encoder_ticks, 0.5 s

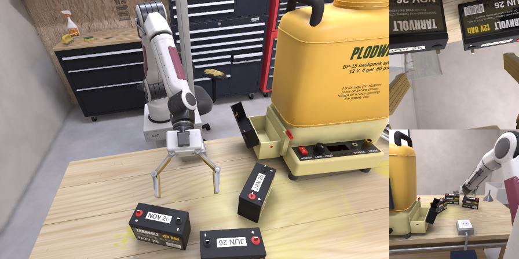R joints -12 22 111 53 -20 -43, 707 71 147, 87 -9 -49, 9 100 -2, 144. Camera 1050 74 635, -78 7 -62, 15 99 -7
1908,2303,3309,2646,1817,1557,144

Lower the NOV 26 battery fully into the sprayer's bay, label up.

1932,2317,3221,3162,1803,1111,144
